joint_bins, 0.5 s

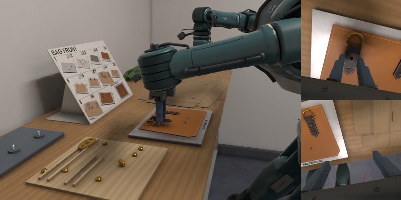R joints 92 71 -85 130 -85 95 -121, 338 -270 167, 0 0 -100, 0 -100 0, 92. L joints 76 11 -88 90 76 -90 78, 428 -20 49, 0 1 -100, -1 -100 -1, 27. Torso joints 365. Base. Camera 188 841 371, 29 -91 -28, -95 -30 -1

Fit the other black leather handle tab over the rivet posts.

128 128 128 128 128 128 128 212 126 128 127 128 126 130 128 32 128 128 128 128
